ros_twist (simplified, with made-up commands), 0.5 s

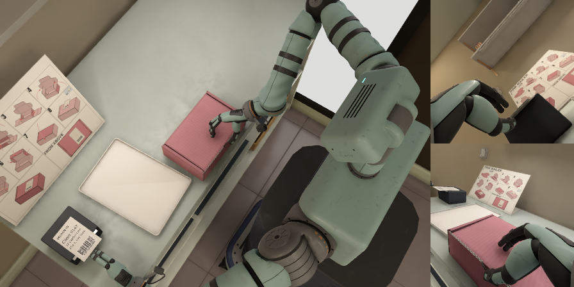R 381 -23 909, -5 53 -85, 97 24 9, 45, tips 13 10 105, 17 68 106, 3 69 105. L 454 465 899, 91 2 -41, -41 -1 -91, 20, tips 13 -23 104, 17 -56 105, 4 -55 105. Base. Camera 101 462 2162, 21 -33 -92, -82 -57 2

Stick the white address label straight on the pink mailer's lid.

right_twist: {linear: {x: 0.030, y: -0.029, z: 0.041}, angular: {x: -0.04, y: -0.21, z: 0.32}}
right_gripper: {position: 0.028}
right_thumb: {thumb_x: -0.001, thumb_y: 0.017, thumb_z: 0.000}
right_index: {index_x: 0.000, index_y: -0.021, index_z: 0.000}
right_middle: {middle_x: 0.001, middle_y: -0.026, middle_z: 0.000}
left_twist: {linear: {x: 0.049, y: -0.009, z: -0.011}, angular: {x: 0.00, y: 0.00, z: 0.00}}
left_gripper: {position: 0.012}
left_thumb: {thumb_x: -0.001, thumb_y: -0.012, thumb_z: -0.002}
left_index: {index_x: 0.000, index_y: 0.009, index_z: -0.001}
left_middle: {middle_x: 0.000, middle_y: 0.004, middle_z: 0.000}
cmd_vel: {linear: {x: 0.000, y: 0.000}, angular: {z: 0.000}}
